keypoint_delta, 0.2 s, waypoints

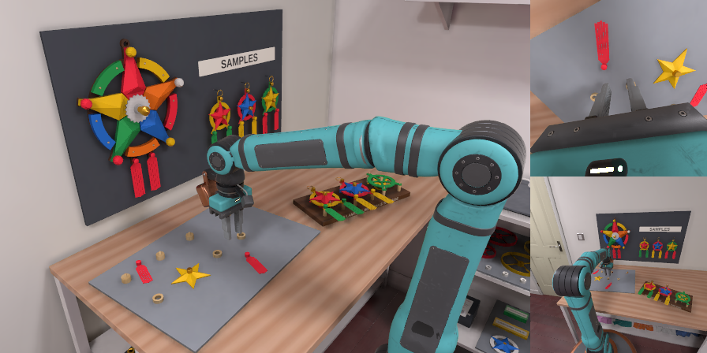R -90 610 913, 1 100 1, -68 1 -73, 29. Camera 708, 0 44 90, 100 1 0

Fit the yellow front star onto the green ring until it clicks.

R447502466496501501503500495
